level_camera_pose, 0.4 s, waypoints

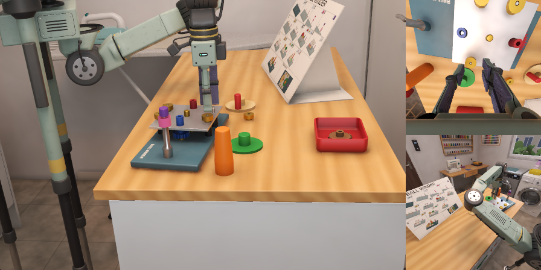R -10 369 1058, 0 100 0, 10 0 100, 38. Base. Camera 473, -3 40 92, 100 6 0
R497592514500600500510500600038 B500500500

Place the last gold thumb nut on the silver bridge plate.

R509591528500600500433500575038
